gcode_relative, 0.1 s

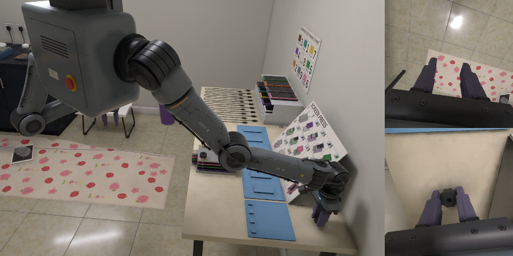R 419 -675 23, -1 0 -100, 72 69 -1, 29. L 244 291 118, 1 -1 -100, -65 76 -2, 44. Base. Camera -447 -761 828, 67 53 -52, 64 -77 3

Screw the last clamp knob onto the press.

T1 G91 G1 X-6.4 Y4.1 Z8.9 A0.0 B0.0 C0.8 S22.6
